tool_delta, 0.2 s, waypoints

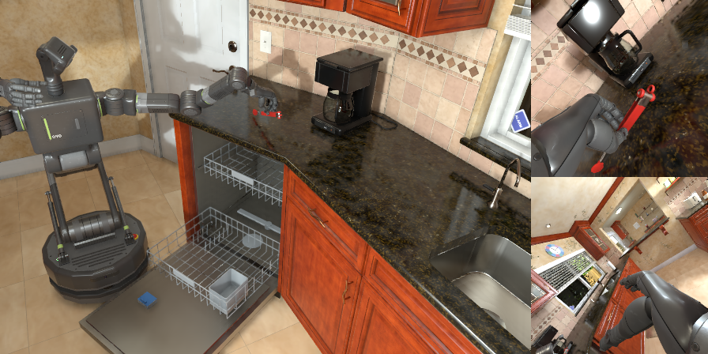R -727 546 1328, 96 10 27, 28 -13 -95, 96, tips 15 -12 123, 21 106 124, 4 106 125, -13 107 122, -28 104 102. L 32 795 1711, 14 98 15, -90 19 -39, 6, tips 18 -41 122, 22 -62 125, 4 -60 124, -12 -58 122, -28 -59 109. Camera 1667, 1 55 83, 100 -2 0

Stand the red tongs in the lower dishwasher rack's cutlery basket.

R500500500500500500500 L500500500500500500494t502471484i498525489m501508497r500500500l500500500
